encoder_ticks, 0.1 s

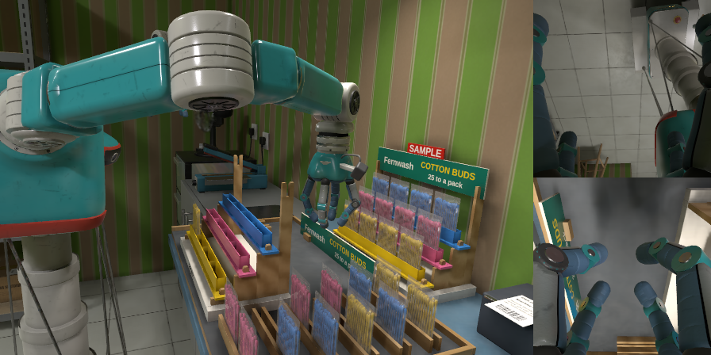R joints 87 75 -86 89 -78 81 80, 500 -401 159, 1 0 -100, -64 77 -1, 35, tips 0 -24 123, 24 0 123, 0 24 123, -24 0 123. L joints 97 80 -58 122 -59 103 18, 332 269 321, 0 -1 -100, 62 -78 0, 126, tips 0 73 123, 73 0 123, 0 -73 123, -73 0 123. Torso joints 441. Base. Camera 108 -936 372, 43 88 -21, 90 -43 3
3044,2907,1065,3058,1165,2973,2956,35,0,-24,123,24,0,123,0,24,123,-24,0,123,3147,2960,1388,3440,1375,3215,2248,126,0,73,123,73,0,123,0,-73,123,-73,0,123,441,0,0,2048

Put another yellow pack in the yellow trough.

3010,2882,1066,2922,1167,2970,2838,35,0,-25,123,24,0,123,0,25,123,-24,0,123,3148,2960,1388,3440,1375,3215,2248,126,0,73,123,73,0,123,0,-73,123,-73,0,123,441,0,0,2048
